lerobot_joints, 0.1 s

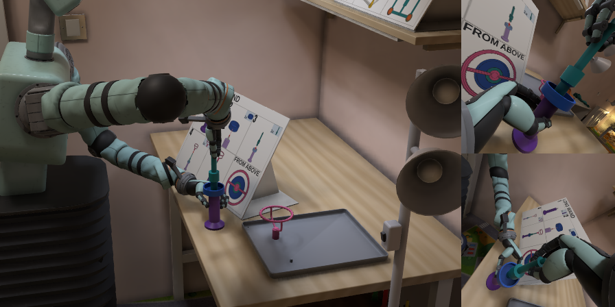R joints 103 73 -94 117 121 -44 -6, 457 -123 950, -1 -2 -100, 28 96 -2, 4, tips 11 31 104, 18 50 106, 3 45 104. L joints 30 17 -50 92 7 -11 108, 457 -118 804, 0 -99 -17, -100 1 0, 23, tips 12 -21 104, 17 -56 105, 3 -56 105. Torso joints 204. Base. Camera 154 -1522 1555, 22 89 -39, 97 -24 0
{"right_j1.pos": 103.2, "right_j2.pos": 73.3, "right_j3.pos": -94.5, "right_j4.pos": 116.9, "right_j5.pos": 121.1, "right_j6.pos": -44.2, "right_j7.pos": -6.1, "right_grip.pos": 5, "right_thumb_x.pos": 11.1, "right_thumb_y.pos": 30.8, "right_thumb_z.pos": 103.9, "right_index_x.pos": 18.3, "right_index_y.pos": 50.2, "right_index_z.pos": 105.6, "right_middle_x.pos": 3.4, "right_middle_y.pos": 45.1, "right_middle_z.pos": 104.5, "left_j1.pos": 29.5, "left_j2.pos": 16.7, "left_j3.pos": -49.6, "left_j4.pos": 92.2, "left_j5.pos": 6.5, "left_j6.pos": -11.1, "left_j7.pos": 108.2, "left_grip.pos": 28, "left_thumb_x.pos": 12.2, "left_thumb_y.pos": -20.8, "left_thumb_z.pos": 104.1, "left_index_x.pos": 17.2, "left_index_y.pos": -55.7, "left_index_z.pos": 105.2, "left_middle_x.pos": 3.4, "left_middle_y.pos": -56.3, "left_middle_z.pos": 104.9, "t1.pos": 204.4, "forward.pos": 0.0, "left.pos": 0.0, "turn_left.pos": 0.0}

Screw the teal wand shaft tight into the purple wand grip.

{"right_j1.pos": 110.9, "right_j2.pos": 74.1, "right_j3.pos": -103.0, "right_j4.pos": 125.0, "right_j5.pos": 90.9, "right_j6.pos": -39.6, "right_j7.pos": 40.0, "right_grip.pos": 0, "right_thumb_x.pos": 15.2, "right_thumb_y.pos": 47.4, "right_thumb_z.pos": 98.0, "right_index_x.pos": 17.1, "right_index_y.pos": 38.6, "right_index_z.pos": 101.1, "right_middle_x.pos": 3.7, "right_middle_y.pos": 40.9, "right_middle_z.pos": 102.5, "left_j1.pos": 29.5, "left_j2.pos": 16.6, "left_j3.pos": -49.7, "left_j4.pos": 91.8, "left_j5.pos": 6.3, "left_j6.pos": -11.1, "left_j7.pos": 108.1, "left_grip.pos": 10, "left_thumb_x.pos": 15.5, "left_thumb_y.pos": -64.8, "left_thumb_z.pos": 79.1, "left_index_x.pos": 16.4, "left_index_y.pos": -24.8, "left_index_z.pos": 89.3, "left_middle_x.pos": 4.2, "left_middle_y.pos": -38.2, "left_middle_z.pos": 96.1, "t1.pos": 204.0, "forward.pos": 0.0, "left.pos": 0.0, "turn_left.pos": 0.0}
